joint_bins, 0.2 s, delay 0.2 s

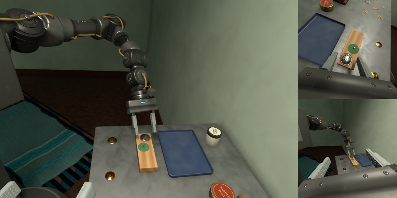R joints 70 33 -61 93 -42 45 -135, 514 -19 1095, -31 95 -7, 90 31 31, 110. L joints 50 85 -71 121 -32 -3 -106, 459 392 859, 50 -46 -74, -68 -74 0, 60. Torso joints 686. Camera 674 -83 1339, -35 77 -54, 88 47 10

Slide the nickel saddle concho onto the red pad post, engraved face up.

128 128 128 128 128 128 128 255 132 143 135 134 122 140 132 157 128
